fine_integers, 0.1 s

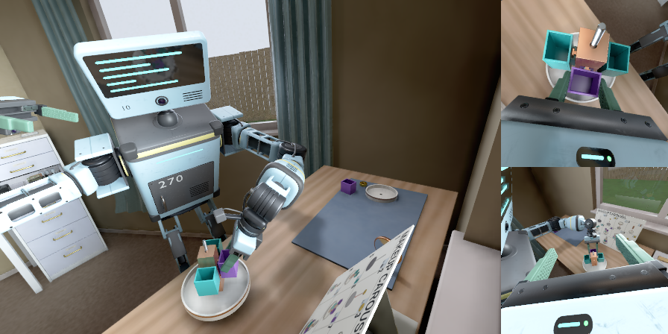R 342 -266 547, 48 81 -34, 87 -49 6, 110. L 515 -17 134, -34 -48 -81, -82 57 0, 49. Base. Camera 965 -141 589, -81 42 -40, 51 85 -14
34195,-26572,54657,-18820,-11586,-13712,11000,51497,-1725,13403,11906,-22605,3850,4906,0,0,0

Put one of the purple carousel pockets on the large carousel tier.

34197,-26577,54653,-18817,-11585,-13710,11000,51504,-1720,13389,11895,-22603,3841,6506,-21,3,1
